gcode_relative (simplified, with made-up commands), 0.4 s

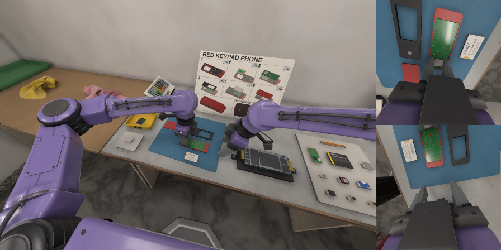R 439 -71 53, 5 34 -94, 99 -15 -1, 60. L 464 90 21, -1 0 -100, -99 16 1, 23. Base. Head 11 48. Camera 127 15 504, 66 13 -74, 19 -98 0

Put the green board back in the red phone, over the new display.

T2 G91 G1 X-0.1 Y-0.1 Z-0.5 A0.0 B0.0 C0.0 S37.7
